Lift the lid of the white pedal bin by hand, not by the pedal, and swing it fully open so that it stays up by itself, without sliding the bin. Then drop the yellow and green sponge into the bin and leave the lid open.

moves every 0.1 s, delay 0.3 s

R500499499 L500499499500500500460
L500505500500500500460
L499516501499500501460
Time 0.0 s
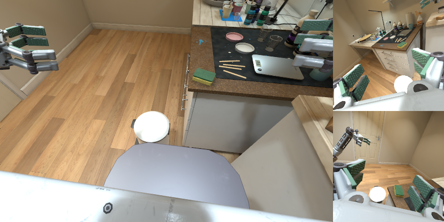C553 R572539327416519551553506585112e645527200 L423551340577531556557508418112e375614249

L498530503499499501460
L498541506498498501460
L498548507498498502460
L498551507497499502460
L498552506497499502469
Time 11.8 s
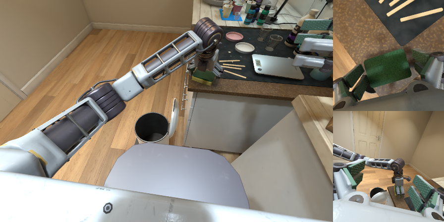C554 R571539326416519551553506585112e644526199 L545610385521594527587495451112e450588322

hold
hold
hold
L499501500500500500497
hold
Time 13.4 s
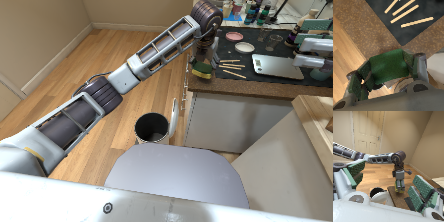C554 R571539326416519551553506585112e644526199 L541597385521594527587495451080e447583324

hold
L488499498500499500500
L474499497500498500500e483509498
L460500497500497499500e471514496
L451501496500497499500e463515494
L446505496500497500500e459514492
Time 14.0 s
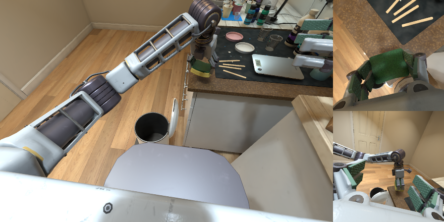C554 R571539326416519551553506585112e644526199 L537596384521594528588495452080e443584324

L445507496500496500500e458514490
L446512496499495500500e458514487
L447517495499495501500e459514483
R499498499 L449523496500495501500
L453529496500495500500
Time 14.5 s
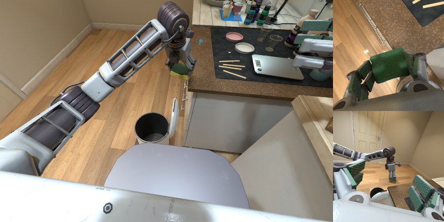C554 R572540326416519551553506585112e644526199 L513598383520593529590494457080e425591320

L458535496500495500500
L463539497500495500500
L469544497500495500500
L474548497500496500500e482515476
L480550497500496500500
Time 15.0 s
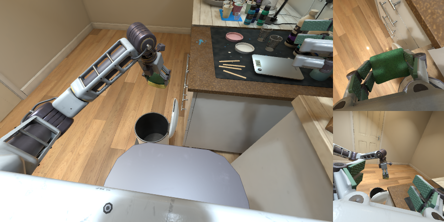C554 R572540326416519551553506585112e644527199 L488613381517594531594494466080e403599309

L485552498500495500500
L490553499500496500500
L494554499500496500500
L496553498500496500500
L498553498501496500500
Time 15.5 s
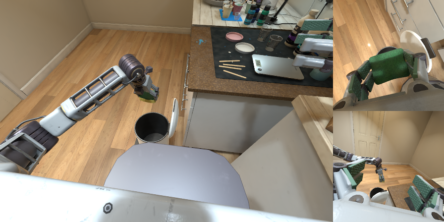C554 R572539327416519551553506585112e644526199 L475642380514594532597494475080e393607295

L499553499501497500500
L498554499501497500500
L498554499501496500500
L499554498500496500500
L499551499500497500500
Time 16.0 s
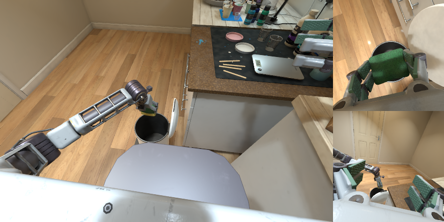C554 R572539327416519551553506585112e644526199 L474669380512594533598494481080e395613290

L499545499501497500500
L499533499
L500522499501498499500
L500510500
hold
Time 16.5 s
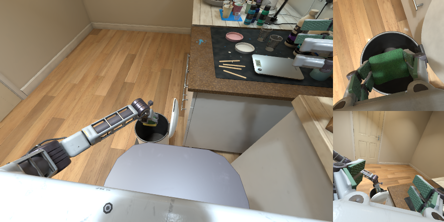C554 R572539327416519551553506585112e644526199 L473699380509594534599495487080e404620286

L500498500500500500500
hold
L500498500500500500532
hold
hold
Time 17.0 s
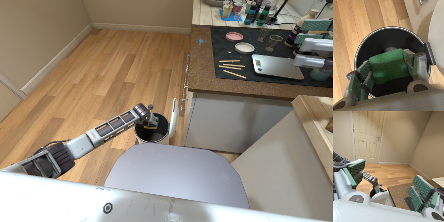C554 R572539327416519551553506585112e644526199 L473704380509593534599494489080e405621286

hold
hold
L499499499
L499497499
L498490496
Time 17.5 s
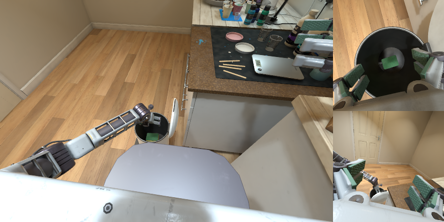C554 R572539327416519551553506585112e644527199 L473703380509593534599494489112e405621286

L498481493
L497471490
L496463487
L495458485
L495457484
